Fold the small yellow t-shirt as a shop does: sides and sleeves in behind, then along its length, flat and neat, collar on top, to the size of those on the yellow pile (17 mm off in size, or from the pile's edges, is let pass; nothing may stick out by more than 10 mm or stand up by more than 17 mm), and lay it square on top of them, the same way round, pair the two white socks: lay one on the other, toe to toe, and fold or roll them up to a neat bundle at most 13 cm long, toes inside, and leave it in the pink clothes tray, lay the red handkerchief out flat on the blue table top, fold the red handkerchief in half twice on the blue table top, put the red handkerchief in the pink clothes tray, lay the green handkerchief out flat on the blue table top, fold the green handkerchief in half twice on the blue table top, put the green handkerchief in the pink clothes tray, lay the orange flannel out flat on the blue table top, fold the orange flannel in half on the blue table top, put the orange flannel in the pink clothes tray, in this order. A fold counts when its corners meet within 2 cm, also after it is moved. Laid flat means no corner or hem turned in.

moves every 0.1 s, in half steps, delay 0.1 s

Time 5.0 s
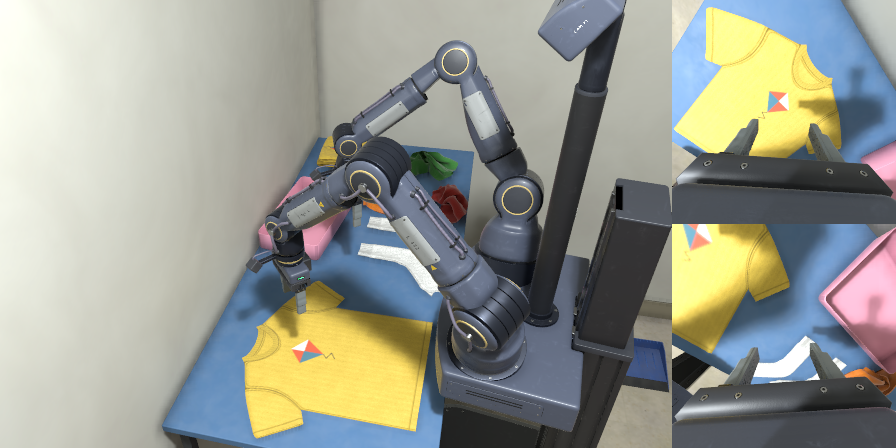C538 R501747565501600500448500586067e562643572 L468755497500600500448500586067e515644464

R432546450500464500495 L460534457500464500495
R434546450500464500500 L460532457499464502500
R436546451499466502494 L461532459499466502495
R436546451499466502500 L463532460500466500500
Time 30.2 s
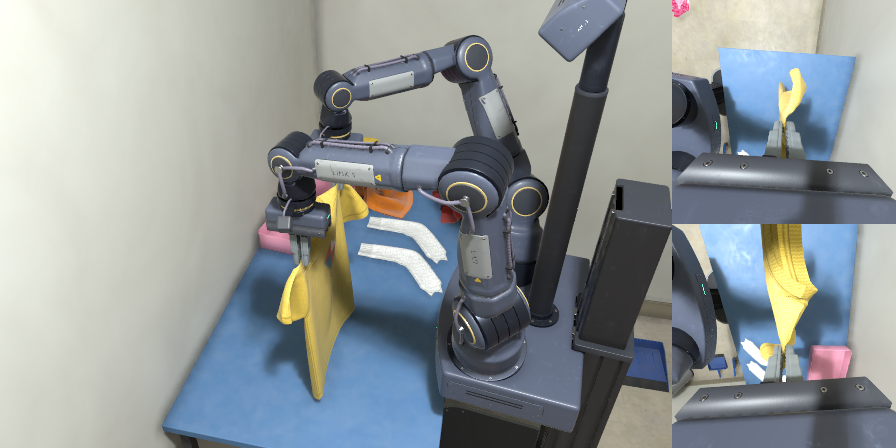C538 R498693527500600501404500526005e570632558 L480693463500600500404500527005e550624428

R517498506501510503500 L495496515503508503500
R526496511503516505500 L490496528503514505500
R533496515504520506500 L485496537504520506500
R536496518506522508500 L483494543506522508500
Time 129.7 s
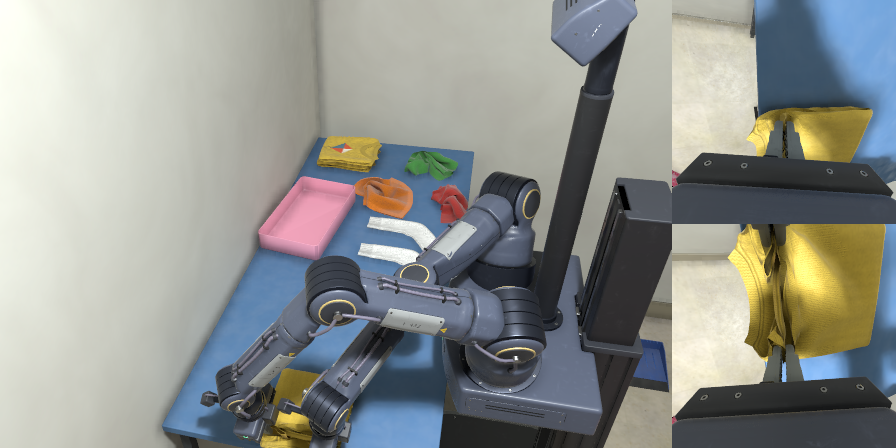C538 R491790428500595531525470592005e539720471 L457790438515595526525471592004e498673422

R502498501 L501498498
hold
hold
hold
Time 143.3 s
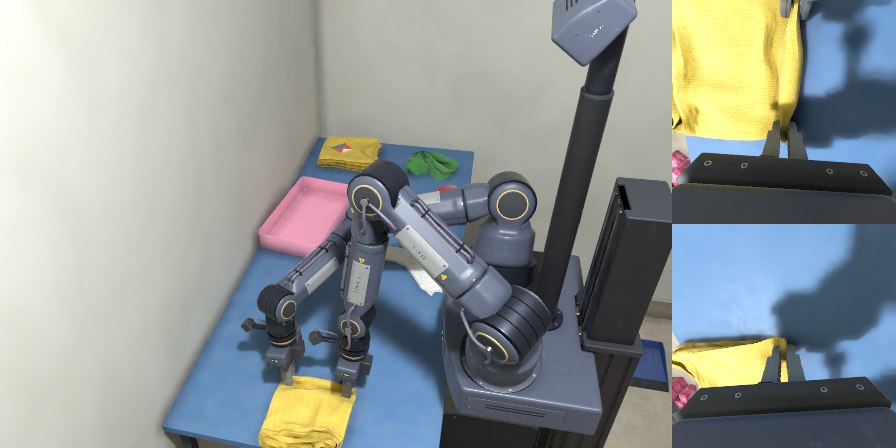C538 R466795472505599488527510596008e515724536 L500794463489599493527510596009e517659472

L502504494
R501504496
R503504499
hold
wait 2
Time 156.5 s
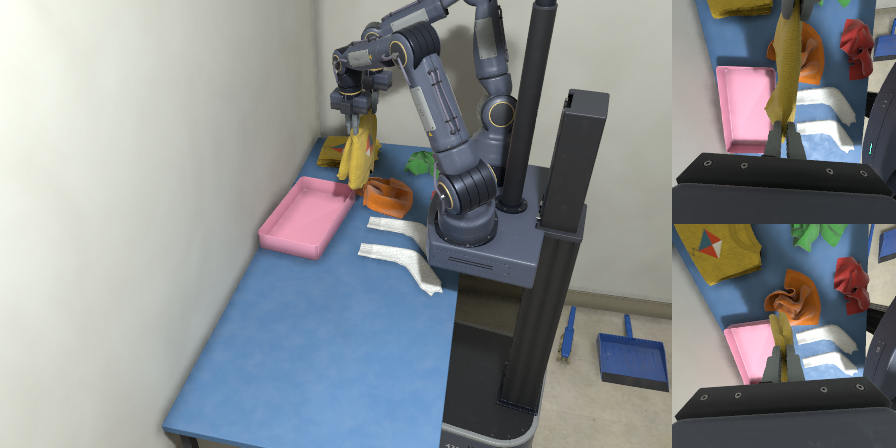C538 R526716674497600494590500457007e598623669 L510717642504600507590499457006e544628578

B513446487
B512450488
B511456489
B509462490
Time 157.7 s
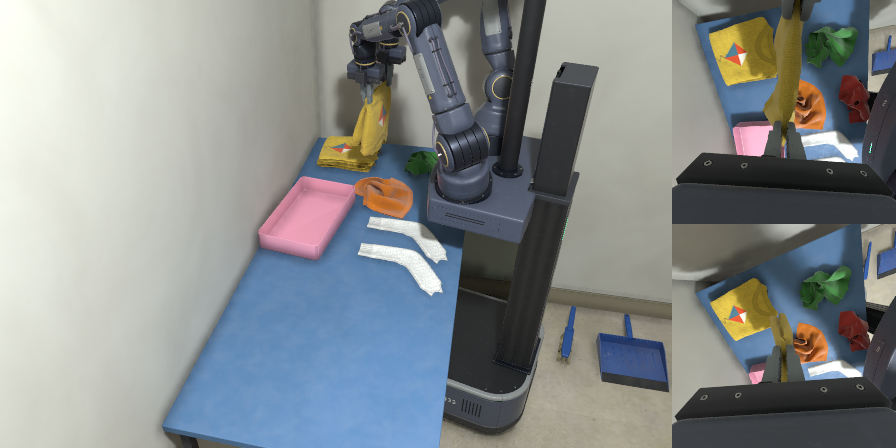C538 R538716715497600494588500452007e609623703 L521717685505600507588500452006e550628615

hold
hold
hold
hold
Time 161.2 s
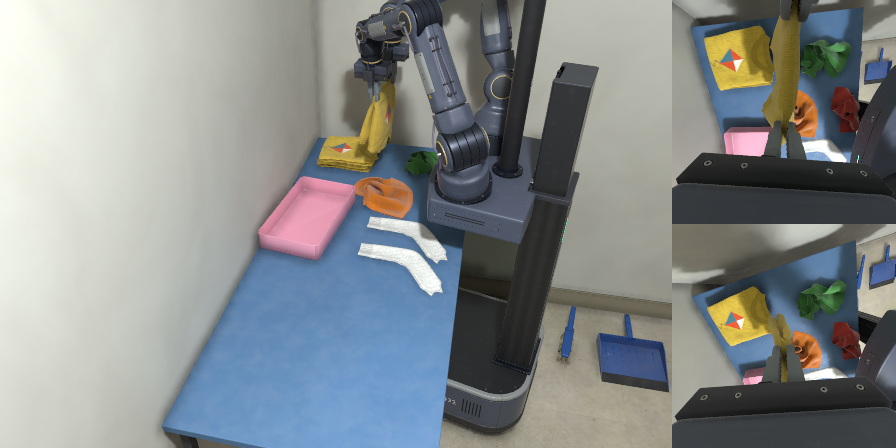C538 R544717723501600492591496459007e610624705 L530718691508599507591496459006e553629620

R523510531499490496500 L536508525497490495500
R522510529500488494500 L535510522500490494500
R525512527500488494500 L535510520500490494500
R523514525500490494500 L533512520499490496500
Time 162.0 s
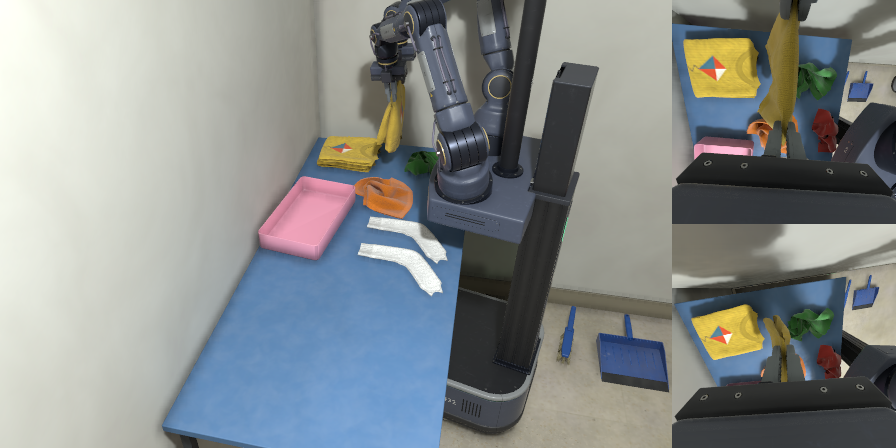C538 R553725736510599491595488473007e607626709 L544725702514599506595488472006e557634630

R522532522501492496500 L532532519499492496500
R518534517501492496500 L525534515499492496500
R511536510501492496500 L518536508501494496500
R505536504 L508538503501496498500
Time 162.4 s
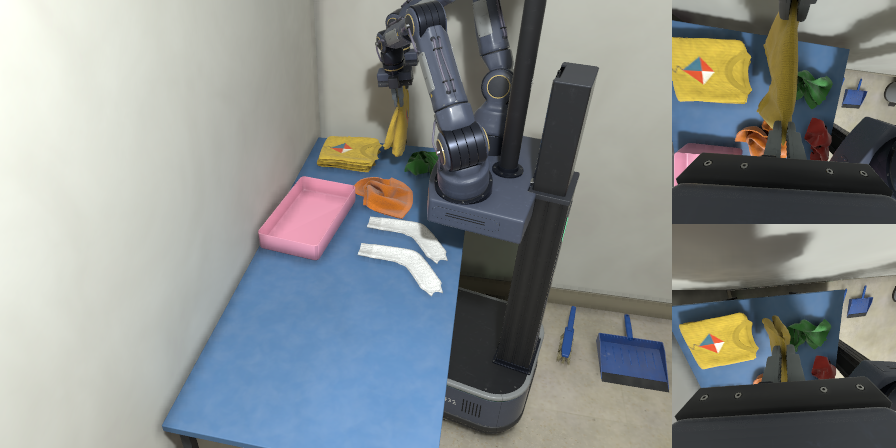C538 R557732740513599492597485478007e604628712 L550732706516598507596486478006e557637635

R501538498 L501540498
R498540499 L496542499e497518520
R496544499 L494544498
R494544498 L494546498
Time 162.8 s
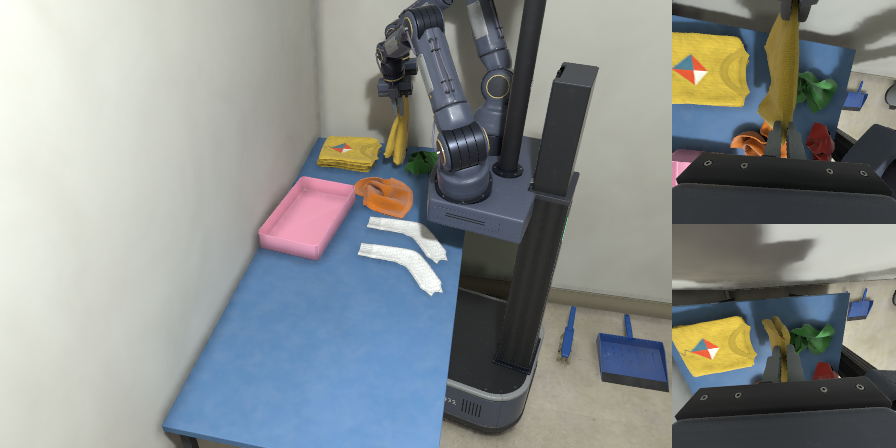C538 R557742741514599492597485479007e599631715 L549742706516598507597485479006e557641639

R490544499 L492544499
R485546501 L487546500
R480544502 L480542502
R476530502 L476530502
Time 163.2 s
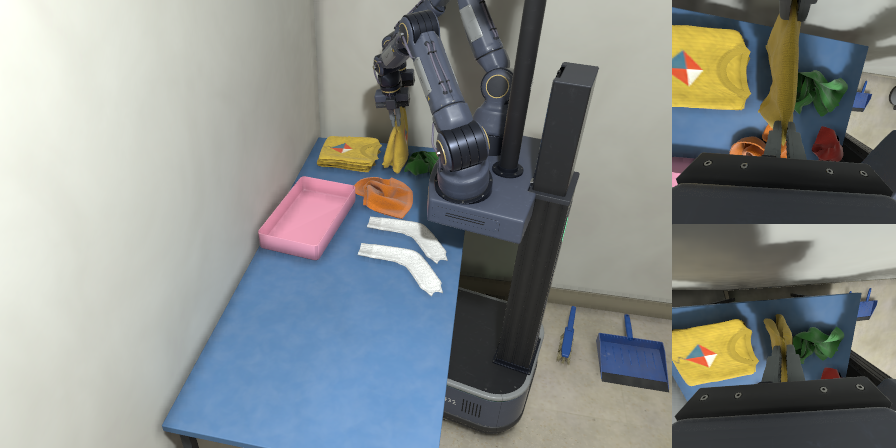C538 R554751741514599492597485479007e592636718 L546751707516598507597485479006e554646643

R472516503 L472518503
R469506504 L467506504
R465500505 L465502505500498500500
R460498506 L460498506
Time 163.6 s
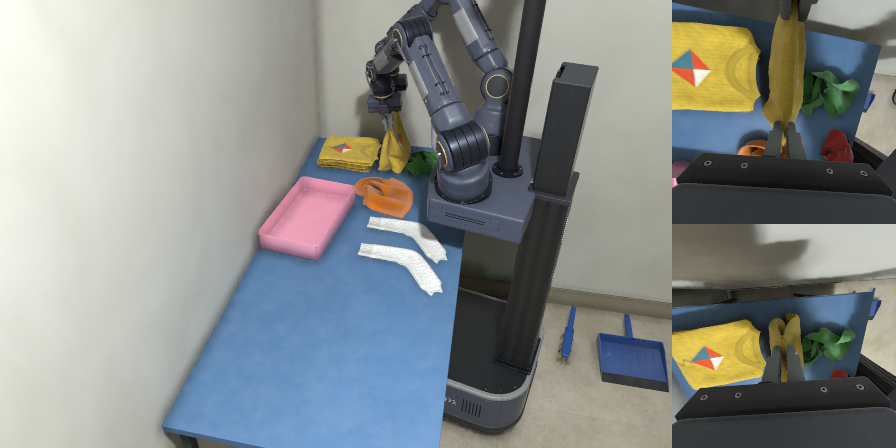C538 R547754743514599492597485479007e587640719 L539754709516598507597485479006e550650644

R460496506 L460498506
R466498506 L467498504
R476498502 L476498502
R487498500
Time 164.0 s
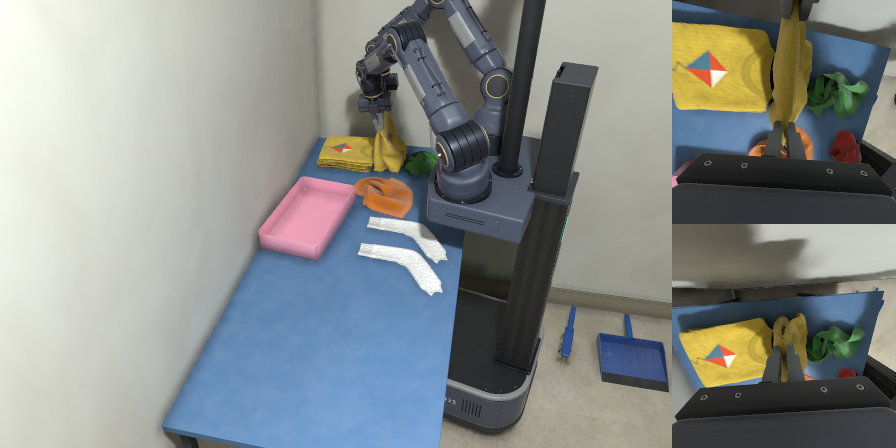C538 R539754744514599492597485479007e583643719 L532754710516598507597485479006e546653645

hold
L501498496
hold
hold
hold
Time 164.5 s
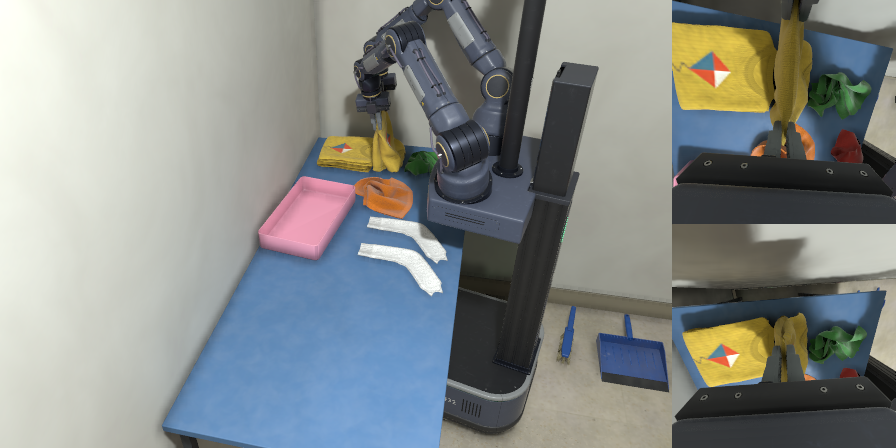C538 R539754744513599492597485479007e582644719 L531754710516598507597485479006e546653645

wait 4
R494496498 L496496499
R487494500499500502500 L489494501
R480494502 L480494502501500503500
R475494504501500503500 L474494502
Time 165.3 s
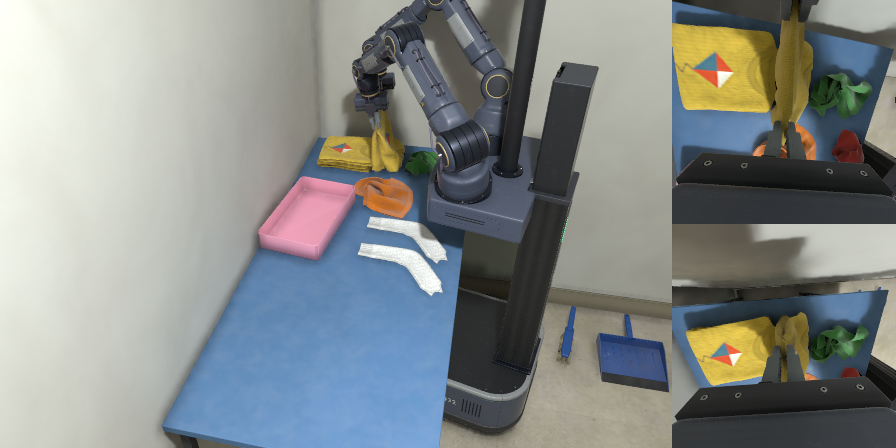C538 R536753745513599492597486479007e581644720 L528753711515599507597487479006e545654645

R469494504501498504500 L469494504501500503500
R467494504501500504500 L469496504501500504500
R469496504501500504500 L467498504501500504500
R467498504503500505500 L467498504501500504500
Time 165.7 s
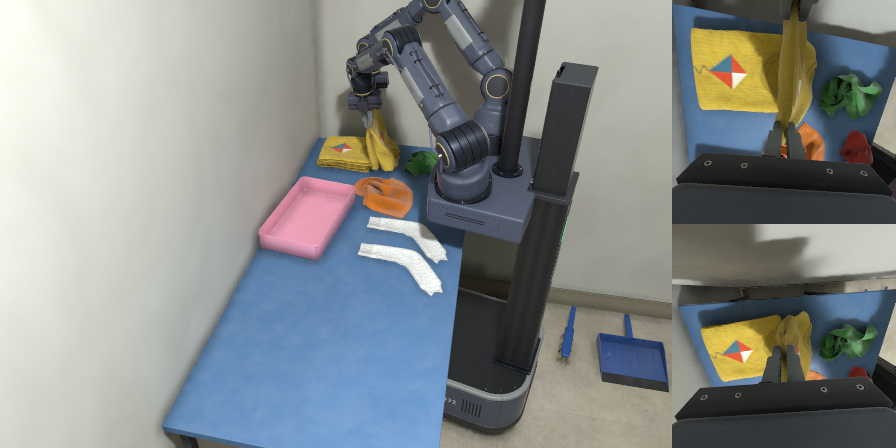C538 R530753746510599492597489479007e579647720 L522753712513599507597489479006e543656645

R466498506503500505500 L467498504503500505500
R467500504503500505500 L469500504503500505500
R469502504502500507500 L467502504502500507500
R469504504502500507500 L467504504502500507500
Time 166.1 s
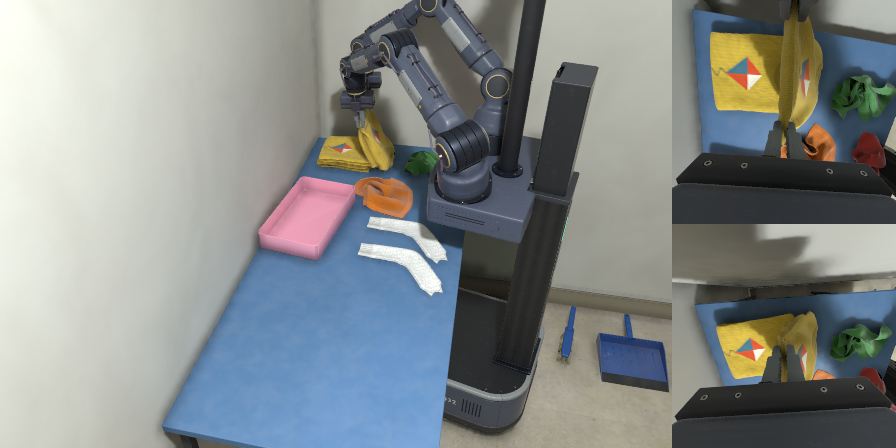C538 R522753748506600494597493479007e576650720 L515753714509599508597493479006e541659646

R468508506502500507500 L466506506502498507500
R467510504502500507500 L467510504502498507500
R469510504502500507500 L471512505502500507500
R473508504 L473510504
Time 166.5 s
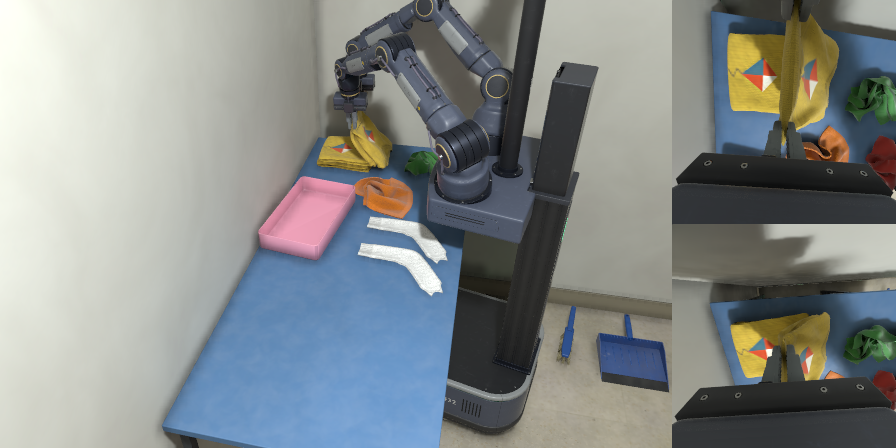C538 R515756750501600495598498479007e573653721 L507756715504599510598498479006e539662647

R480508502501500504500 L478508501501500504500
R485506501501500504500 L485506499
R494502500 L494502498501500503500
L499500497
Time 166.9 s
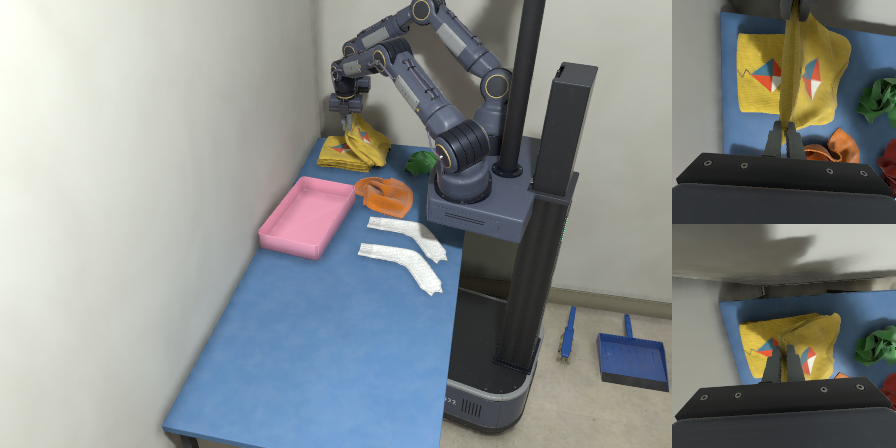C538 R512757750499600495598500479007e571656721 L505757716502599510598500479006e538665648

hold
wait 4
R494500498 L496500499
R489502501 L489502501
R483506501501500503500 L480508502501500503500
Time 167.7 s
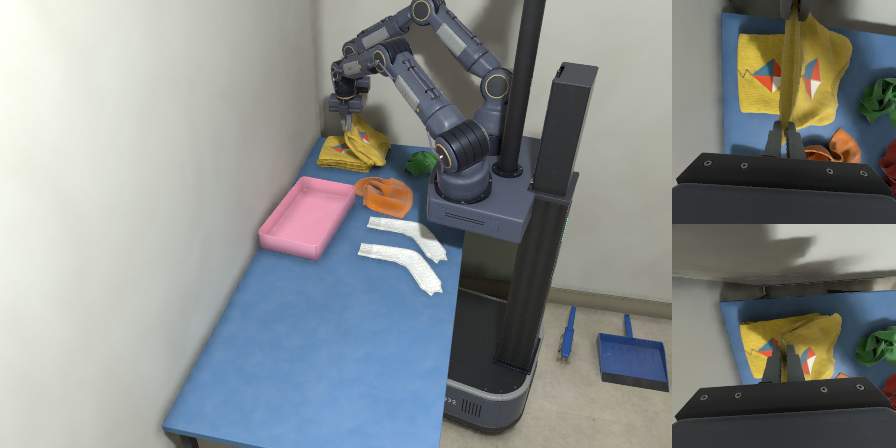C538 R511758750499600495598500479007e570657721 L504757716502599510598500479006e538666648

R478510503 L477510501501500504500
R474514502501500504500 L474512502
R473514504 L474516502501500503500
R475516504501500504500 L476518502501500504500
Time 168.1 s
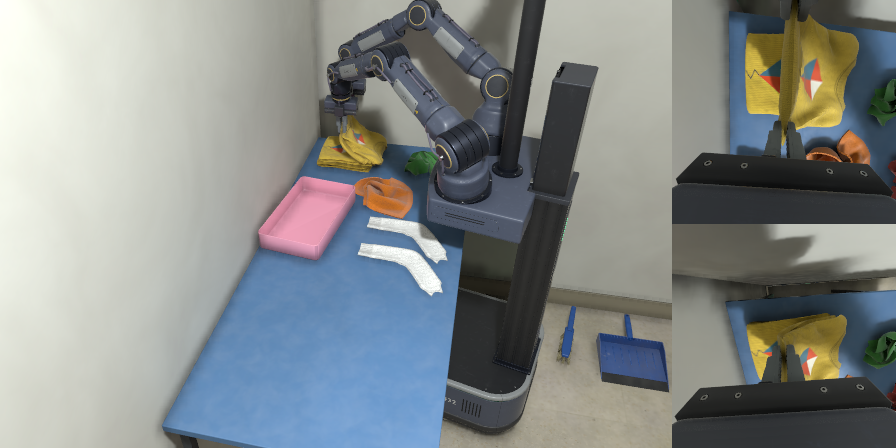C538 R506760751497600496598502479007e567662722 L499760717500599510598502479006e535671649

R476518502 L476518502501500504500
R478520501503500505500 L478518503503498505500
R480520502503500505500 L480520502503498505500
R482520502503500505500 L483522501503500505500
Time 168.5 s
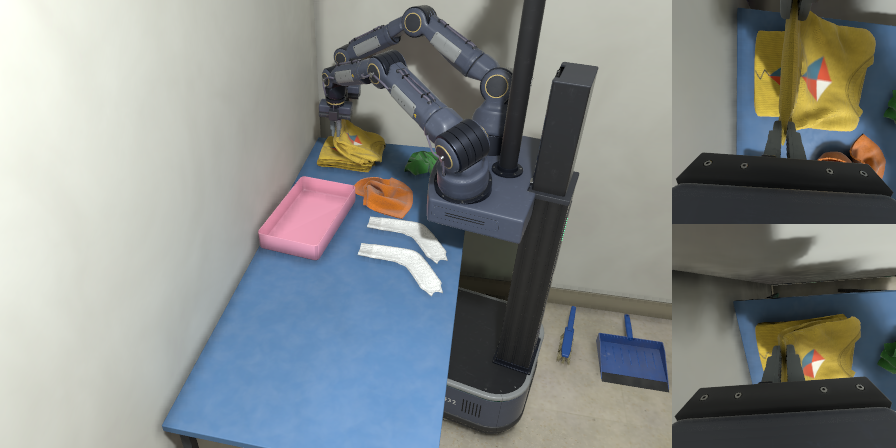C538 R501765753494600496598505479007e564667722 L494765718497599511598505479006e534676650

R483522501501500504500 L483524501501500504500
R483524501500500506500 L483524501501500504500
R485526501502500507500 L485526501502500507500
R487528502503500505500 L487528500502500507500
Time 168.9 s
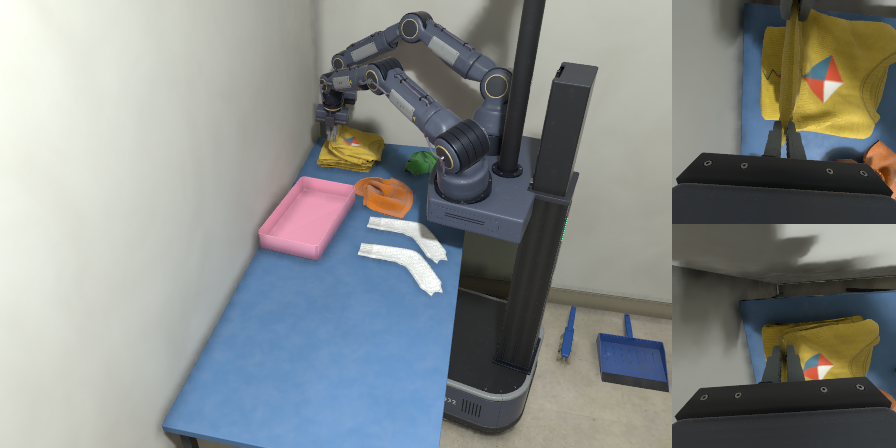C538 R497770753490599497597509479007e563672723 L490770719494599511597508479006e533682651

R489528501503500505500 L489528501503500505500
R491530501503500505500 L489528501503500505500
R492528499503500505500 L492528499501500504500
R492526497501500504500 L492526497501500504500
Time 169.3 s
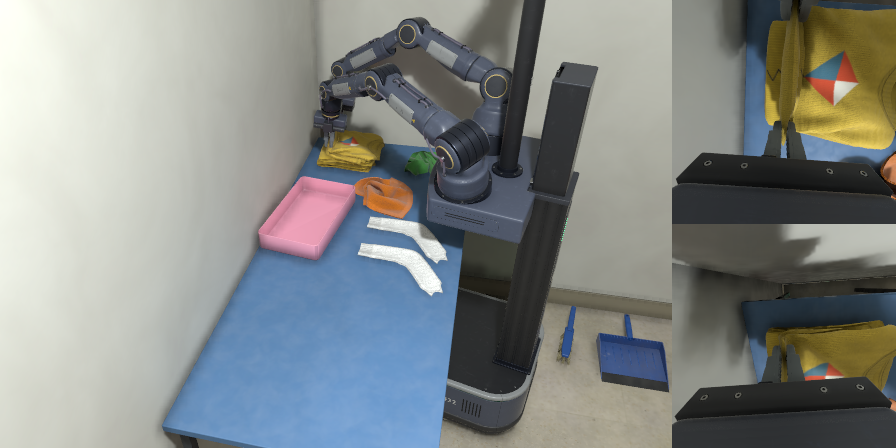C538 R495777754487599498597512479007e561677724 L487777720490599512597512479006e532687652

R494522498501500504500 L494526498503500505500
R496520499 L496520499
R499514497501500503500 L499514497501500503500
R501508498 L501508496499500502500
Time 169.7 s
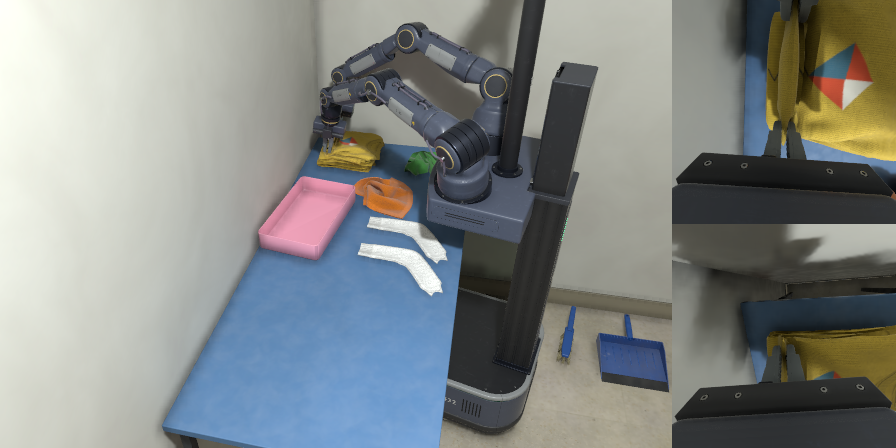C538 R493782754485599498597515479007e560680724 L486781720488598514597515479006e532690653

hold
hold
hold
R499496497500498500521 L499498496498500499521
R498494499 L497496497
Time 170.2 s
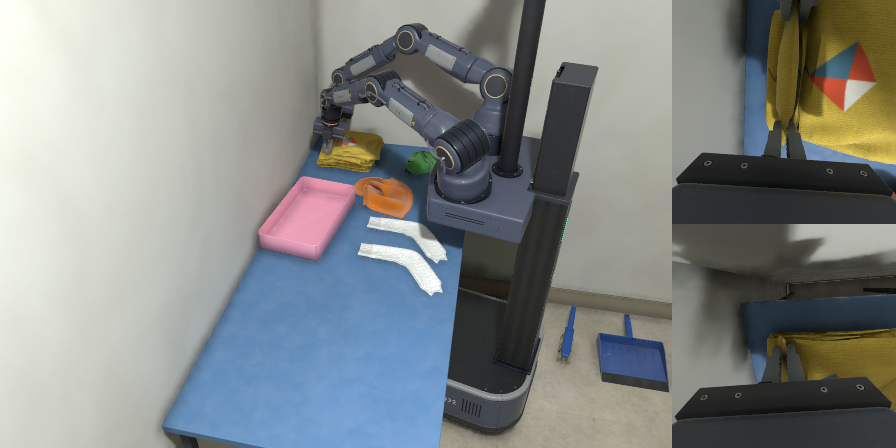C538 R493782754484599499597515479007e560680724 L486782720487598513597515479006e532691653

R499496497500500500500 L497498497500500500500
hold
hold
R501496498 L503496497
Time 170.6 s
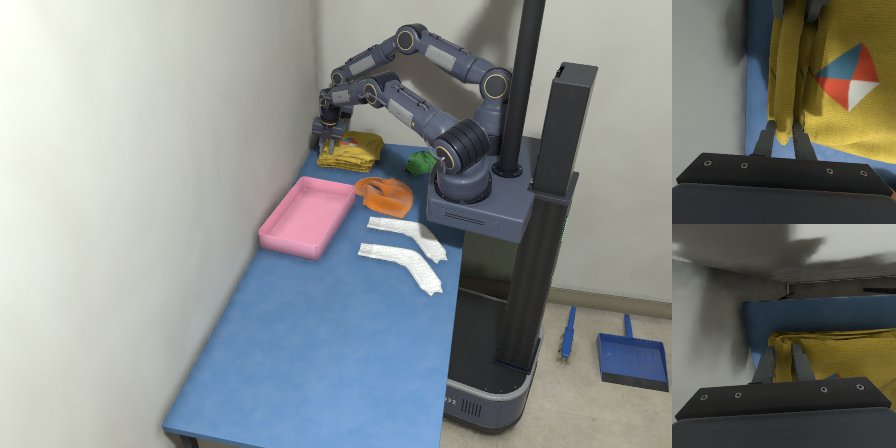C538 R493782754484599498597515479028e560680724 L485782720487598513597515479027e532691653

hold
hold
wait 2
R499486497 L499486497500500500503
R498470499500500500505 L496470499500500500505
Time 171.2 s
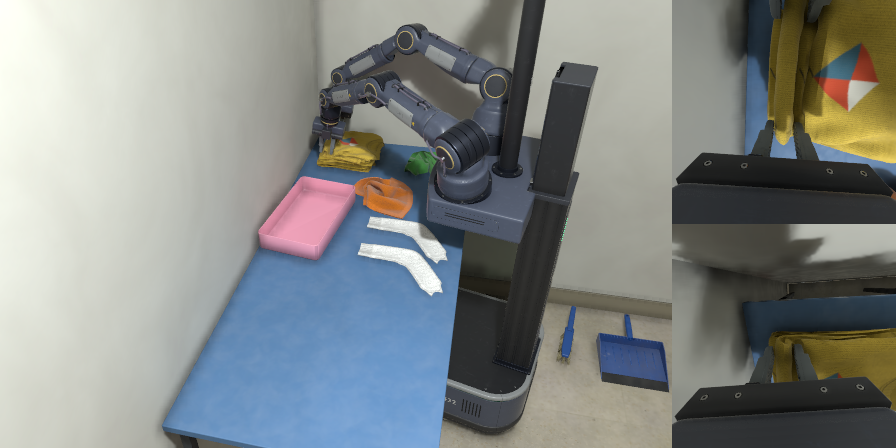C538 R493782754484599498597515479028e560680724 L485782720487598513597515479027e532691653

R496452499 L496452499
R496444499500500500508 L499444497500500500508
R499442497501500498500e509478499 L499442497
R503446497501500496510 L504448495499500497500
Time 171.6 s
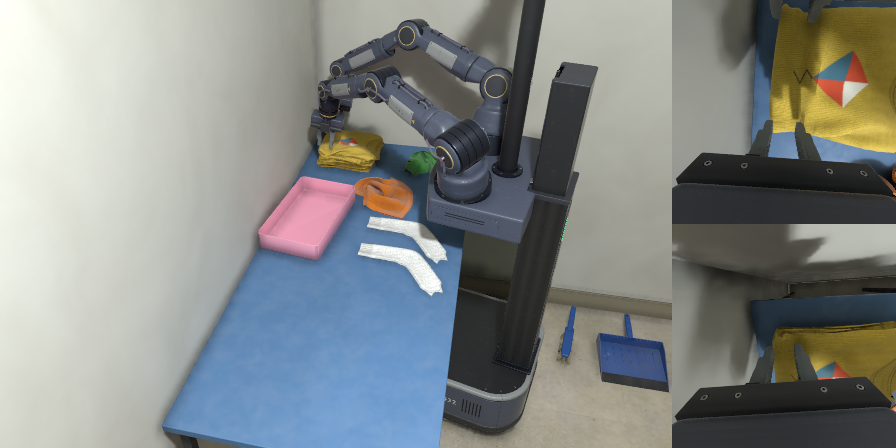C538 R492772755484599498597515479035e562674723 L484772721487598513597515479035e532684652

R509452497501500496500 L510452491497500497500e506478500
R515454494499500496500 L515454486495500496504e511472499
R526458492500500494500 L523458480496500494500
R531458489502500494503 L527458475496500494500
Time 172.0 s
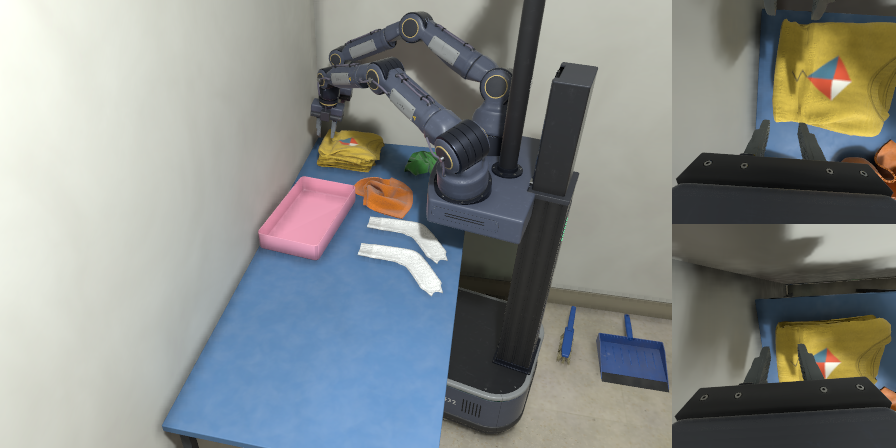C538 R494762754487599498597512479038e564667722 L486762719490599510597512479039e534677651

R538460487502500494500 L536460470495500496500
R544462488500500494500 L543462466495500496504
R551466486500502494500 L549466462495500496500
R556468483500502494504 L554468459496500494500
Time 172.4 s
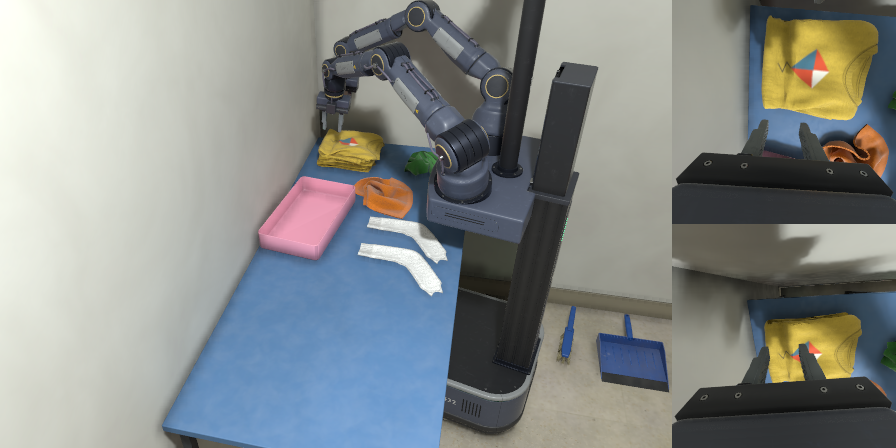C538 R502754752492600499597508479041e570657721 L494754713493599507597508478043e539663647

R563470481 L560470453496500494500
R570474481502500494500 L565474450495500496504
R577476477502500494500 L575478445495500496500
R582480477500500494504 L579482442496500494500
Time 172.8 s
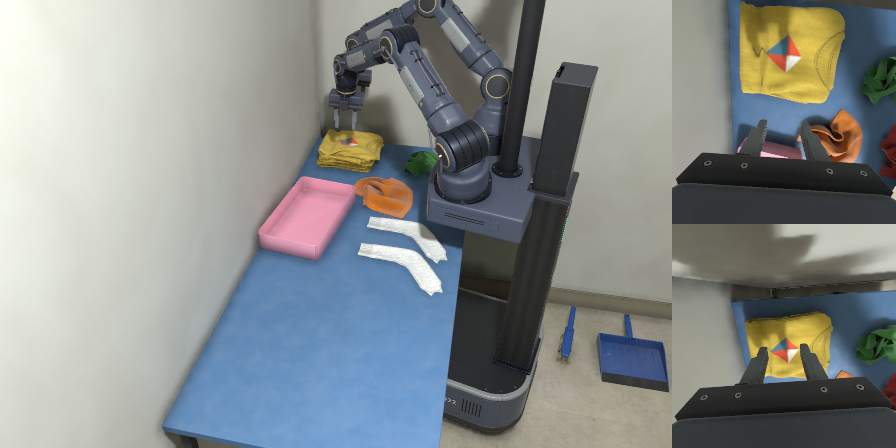C538 R516749749495600500598505478045e579645718 L507748703496600504597505478047e545649641

R584486476500500494500 L579486442496500494500e539448471
R580490476500500494500 L575490445495500496500
R565494482 L562494455
R546496488 L543496466499500497503
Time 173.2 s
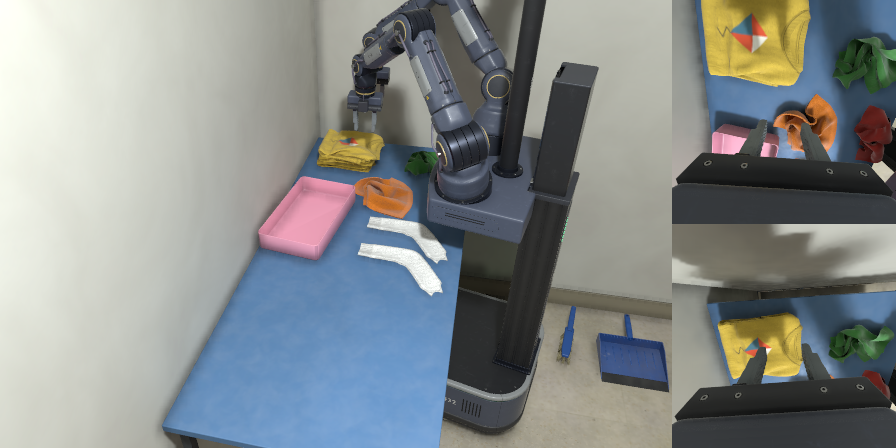C538 R533746744499600500598501478049e588637716 L523746692499600501598501478047e553639635

R524498491501500498500 L523498480499500497500
hold
hold
R501498498
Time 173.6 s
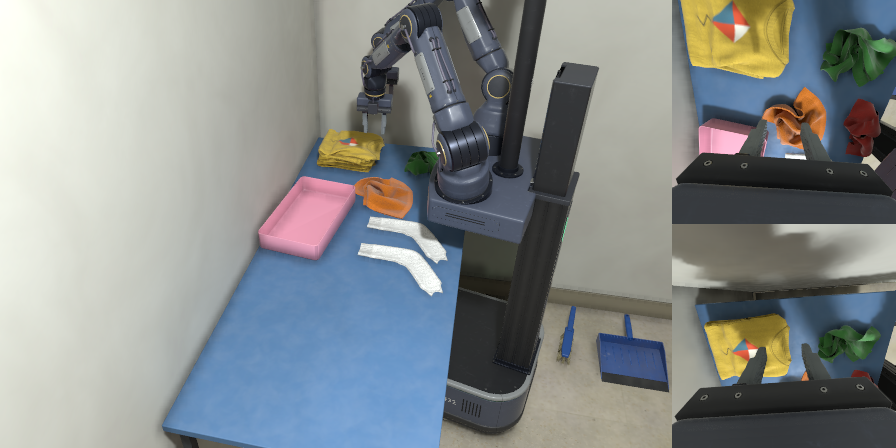C538 R537746743500600500598500478049e590636715 L527746689500600500598500478050e554638634

hold
hold
R505498497 L494500506
R508498496 L483504518503500499497
R515498494 L473508531504500499500
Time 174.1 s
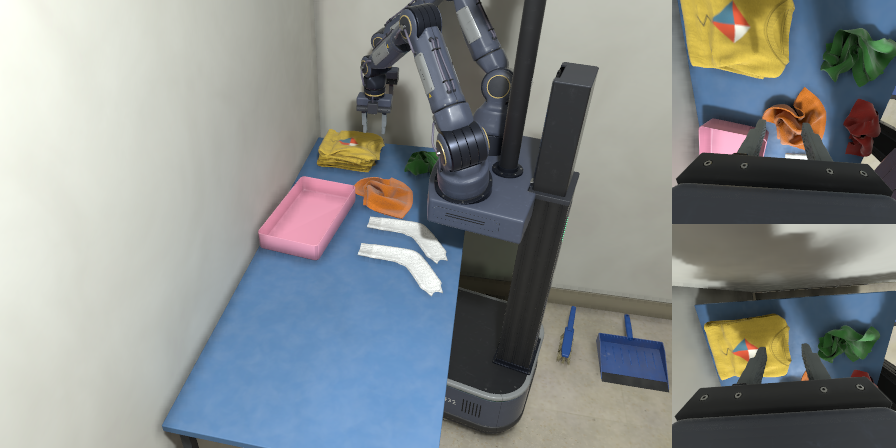C538 R538746743500600500598500478049e590635715 L526746690500600500598500478050e553639635

R517498493 L466512539507500498500
R520498492 L461516546509500499500
R522498492 L460520550509498499497
R522498491 L464524551509500499500
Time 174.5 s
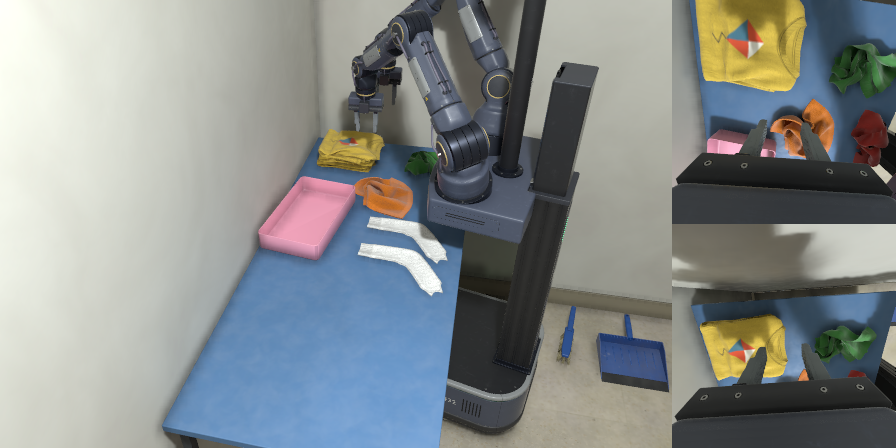C538 R541746742500600500598500478049e593634715 L519749699501600505598500478044e547647640

R522498491 L466526550509500499500
R522498491 L468528546511500499500
R522498492 L470530545511500499497
R522498492 L475532544509500499500
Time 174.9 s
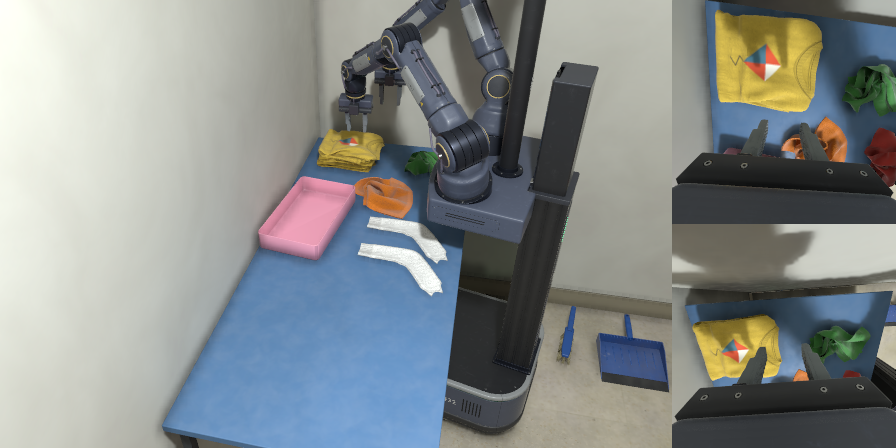C538 R546746741500600500598500478049e596632714 L511755710503599511598500478041e541657645

R522498492 L477532543509500499500
R522498492 L482534542509500499500
R522500491 L485536539509500499500
R524502491 L487538540507500498500
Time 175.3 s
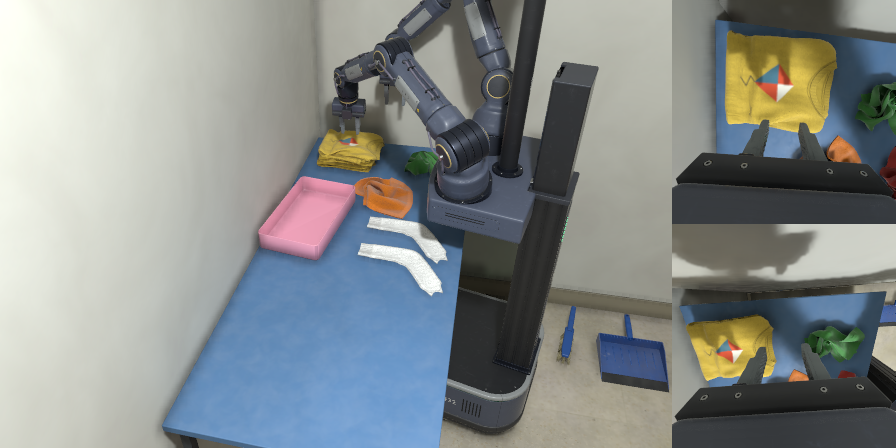C538 R550746740500600500598500478049e599631713 L507763720504599517598500478041e537669649

R524502491 L487542540
R524506491 L491548539504500501500
R524510491 L494552536
R517508493 L497548522
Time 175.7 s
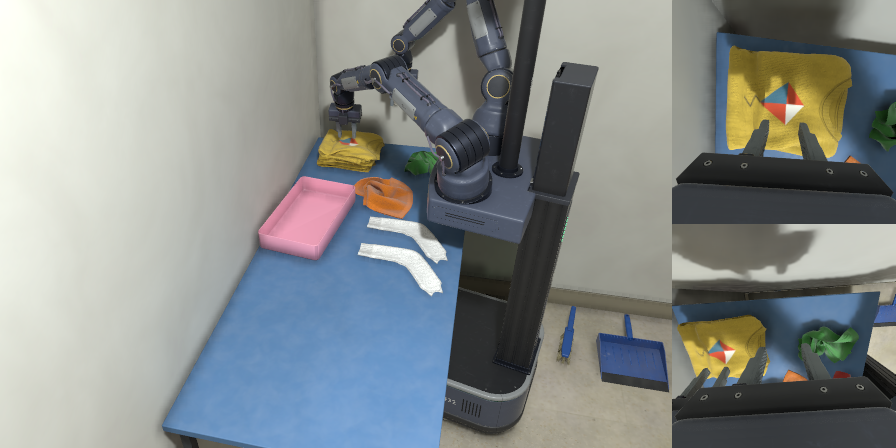C538 R555747738500600500598500478049e601630713 L504773729504598519598500478041e536686654

R508504494 L498544506
L497534491
L497522484
L498510487500500500497
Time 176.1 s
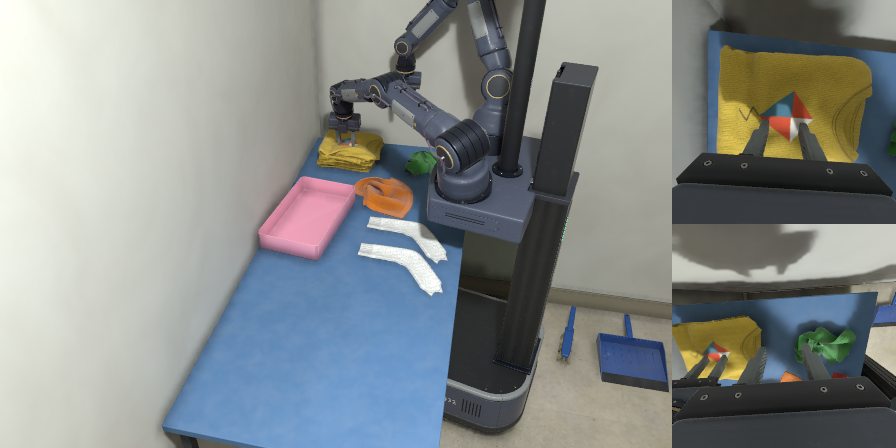C538 R556749738500600500598500478049e601630713 L504782730504598520598500478041e535692655

R501498498
hold
L501500496500500500496
hold
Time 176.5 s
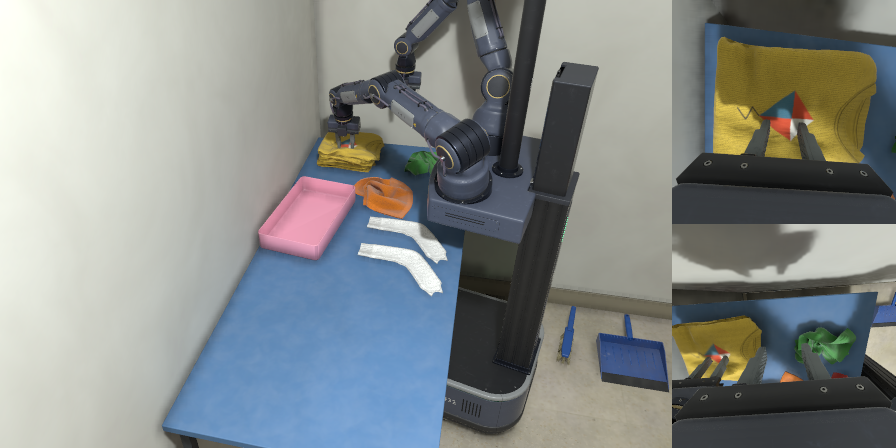C538 R556749738500600500598500478049e601630713 L503782729504598520598500478038e535692655

L501500496500500500503
hold
hold
L499500491
L498500487
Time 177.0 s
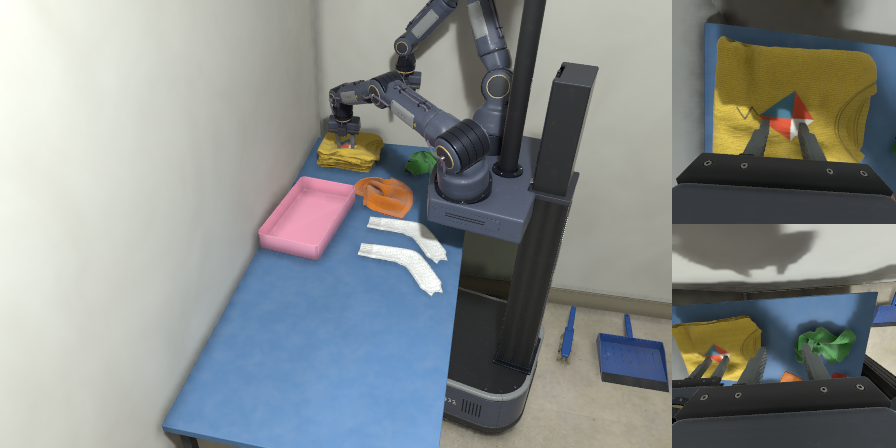C538 R556749738500600500598500478049e601630713 L503783729504598519598500478041e535692655

L494500479
L494500473
L493500466
L493500464
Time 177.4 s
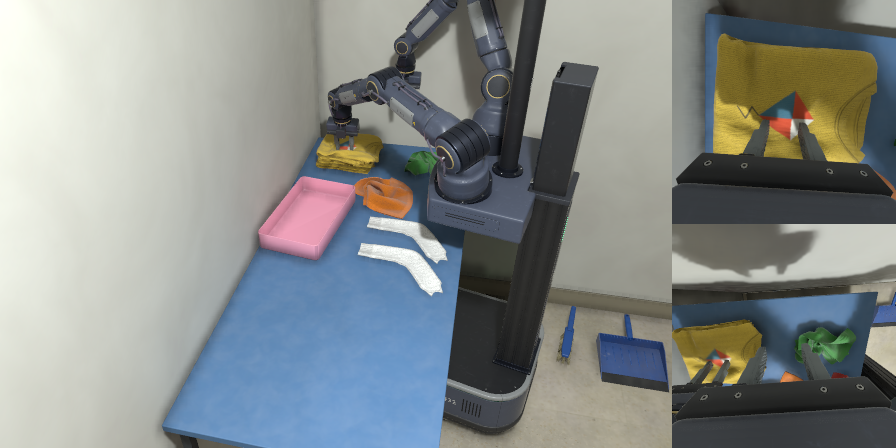C538 R556749738500600500598500478049e601630713 L502783724504598520598500478041e533687653

L493500466
L493500466
L491500463e494480492
L491500463
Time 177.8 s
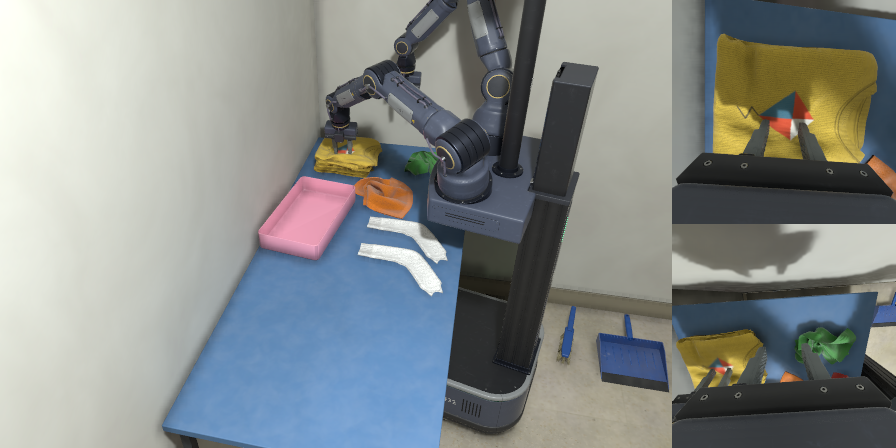C538 R556749738500600500598500478049e601630713 L500783717504598520598500478041e531681650

L493500464
L493500464
L493500466
L494500466
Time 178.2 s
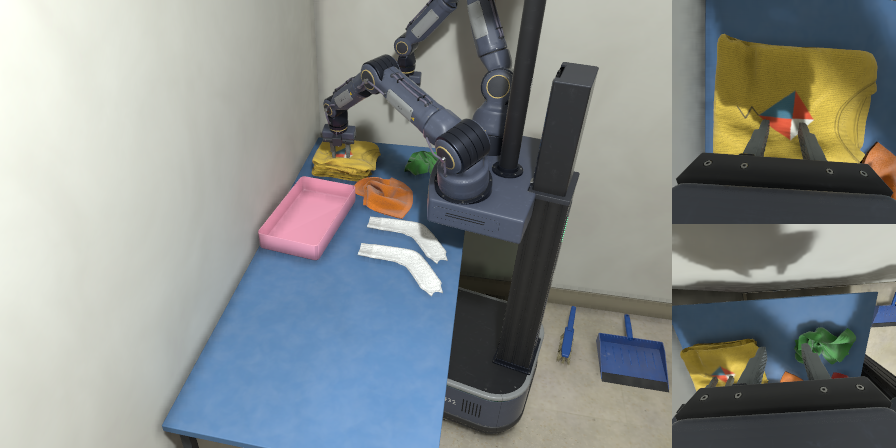C538 R556748738500600500598500478049e601630713 L498783710504598520598500478041e529676647

L496494469
L499490472
L502482475
L504474476
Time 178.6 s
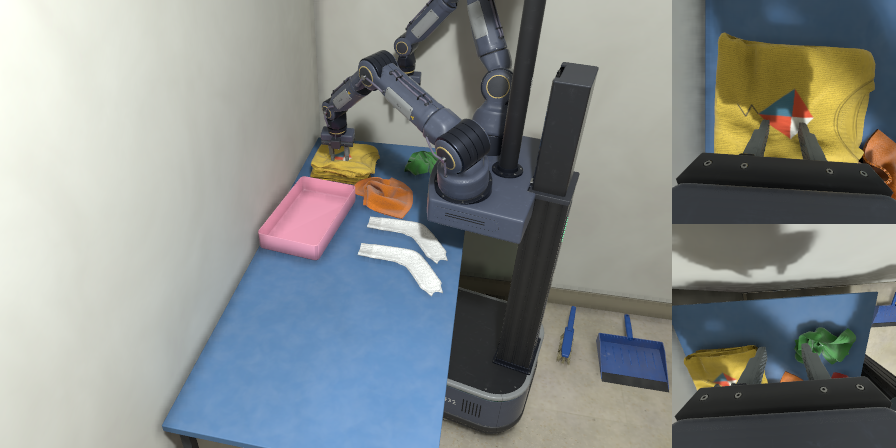C538 R556749738500600500598500478049e601630713 L498781705504598519598500478041e528672644

L506468477
L506468477
L504470476
L504472476497500501500
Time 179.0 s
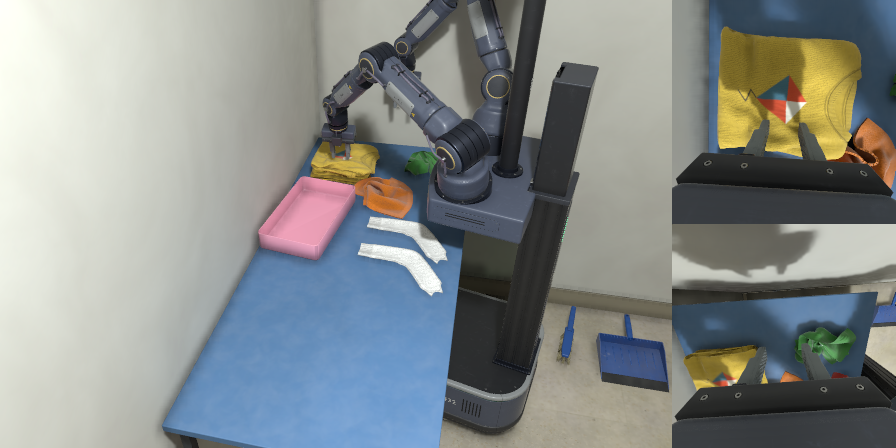C538 R556748738500600500598500478049e601630713 L499775700504598519598500478041e528664640

L503472473496500501500
L503474473494500500503
L502474475493500502500
L502474475493500502500
